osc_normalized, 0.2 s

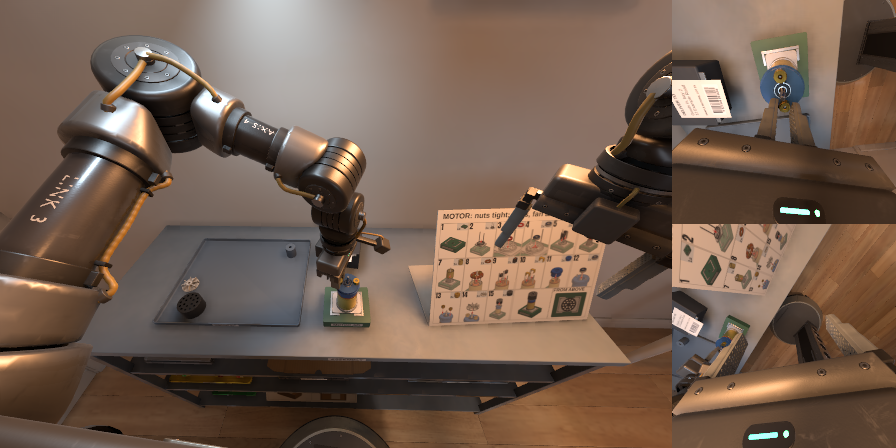R 359 -267 340, 0 0 -100, -64 -77 0, 110. L 430 36 140, 0 0 -100, -96 28 0, 17. Base. Camera 133 9 587, 73 8 -67, 11 -99 0

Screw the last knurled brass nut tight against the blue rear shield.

[0.000, 0.000, 0.000, 0.000, 0.000, 0.000, -1.00, 0.000, 0.000, 0.000, 0.000, 0.000, 0.000, 0.48, 0.000, 0.000, 0.000]
